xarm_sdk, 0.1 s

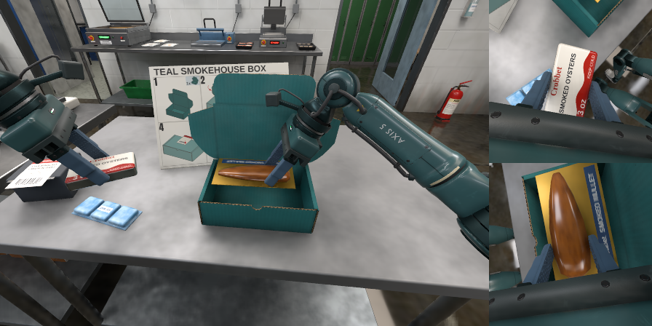R 508 -19 114, -1 49 -87, 100 0 -1, 54. L 406 285 182, 21 -39 -90, -86 -50 1, 57. Base. Head 5 36. Camera 117 7 412, 81 7 -58, 8 -100 0
right.set_servo_cartesian([507.7, -18.7, 113.9, -179.5, -29.3, 90.1])
right.set_gripper_position(419)
left.set_servo_cartesian([406.1, 284.9, 182.2, 179.4, -26.2, -59.5])
left.set_gripper_position(444)
base.move(0.0, 0.0, 0.0)
head.move(4.8, 35.5)

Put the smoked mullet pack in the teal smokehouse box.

right.set_servo_cartesian([507.7, -18.7, 112.9, -179.5, -29.5, 90.0])
right.set_gripper_position(343)
left.set_servo_cartesian([406.0, 285.0, 182.5, 179.4, -26.2, -59.4])
left.set_gripper_position(367)
base.move(-0.1, 0.1, 0.0)
